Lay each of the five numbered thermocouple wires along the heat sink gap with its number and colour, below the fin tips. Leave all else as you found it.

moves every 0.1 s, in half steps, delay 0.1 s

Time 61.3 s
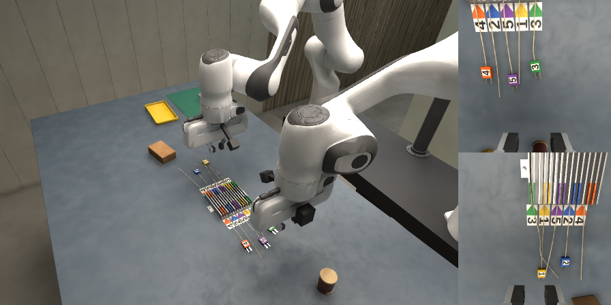C537 R489640443500600499414499448020e562547527 L533640370499600500587501550032e639541388

R560486535 L592488482500498500500
R560492535 L592492482
R558494535 L590496482500498498500
R551498531 L579498487
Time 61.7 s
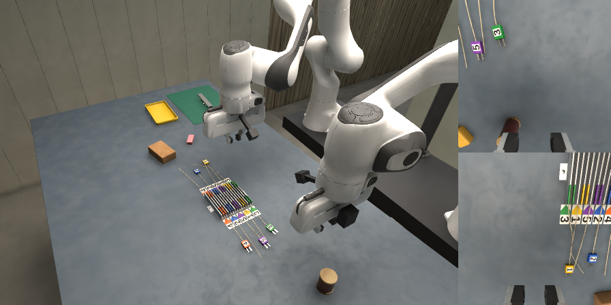C537 R503637451500600499414499448020e571538534 L553638366499600500586501551032e654533392

R541500525 L563500489501498498500
R522500515 L535500492
R507500504
hold
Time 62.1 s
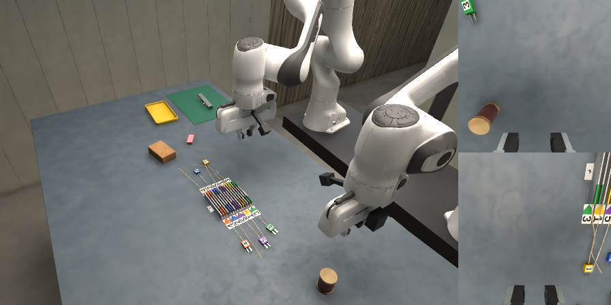C537 R510637455500600499414499448020e578534538 L565637364499600500586501552032e664529395

hold
L500500500
hold
hold
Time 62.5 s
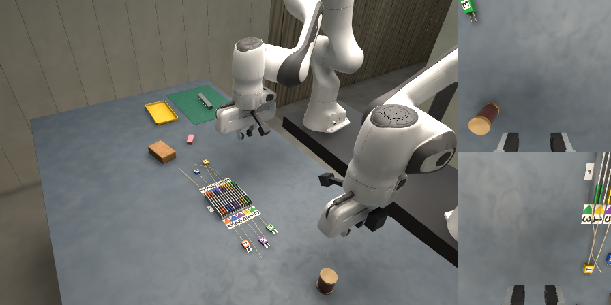C537 R510637455500600500414500448020e578534538 L564637364500600500586500552032e664529395

hold
hold
hold
hold
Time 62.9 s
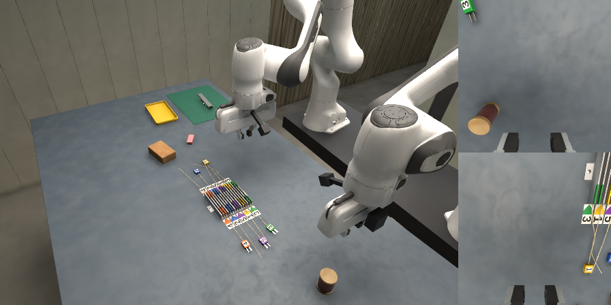C537 R510637455500600500414500448020e578534538 L564637364500600500586500552032e664529395

done
